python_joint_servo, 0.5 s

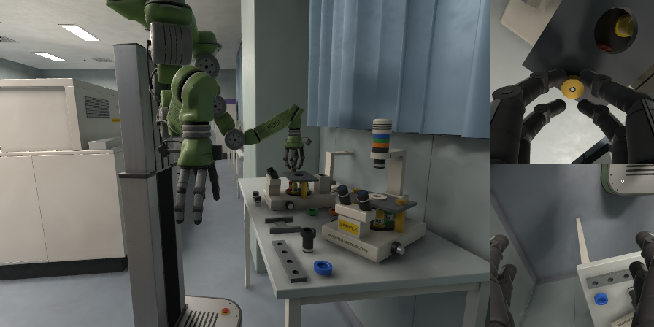R joints 59 -50 83 78 124 142 -24, 232 -446 1006, 0 0 -100, 0 100 0, 126, tips 18 -74 147, 18 74 147, -18 74 147, -18 -74 147. L joints 11 11 6 101 106 163 145, 475 275 962, 0 0 -100, -64 -77 0, 12, tips 19 14 147, 18 -14 147, -18 -14 146, -18 14 147. Torso joints 831. Base. Camera 410 -980 1195, -14 98 -17, 99 14 -2
right.servo_j([1.025, -0.874, 1.442, 1.353, 2.169, 2.485, -0.427])
right.gripper.move(0.126)
right.move_thumb(0.018, -0.074, 0.147)
right.move_index(0.018, 0.074, 0.147)
right.move_middle(-0.018, 0.074, 0.147)
right.move_ring(-0.018, -0.074, 0.147)
left.servo_j([0.195, 0.187, 0.111, 1.762, 1.856, 2.850, 2.538])
left.gripper.move(0.012)
left.move_thumb(0.019, 0.014, 0.147)
left.move_index(0.018, -0.014, 0.147)
left.move_middle(-0.018, -0.014, 0.146)
left.move_ring(-0.018, 0.014, 0.147)
torso.move(0.831)
base.move(0.000, 0.000, 0.000)

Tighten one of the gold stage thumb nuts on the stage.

left.servo_j([0.195, 0.201, 0.068, 1.772, 1.917, 2.784, 2.597])
left.gripper.move(0.002)
left.move_thumb(0.019, 0.009, 0.147)
left.move_index(0.018, -0.009, 0.147)
left.move_middle(-0.018, -0.009, 0.146)
left.move_ring(-0.018, 0.009, 0.147)
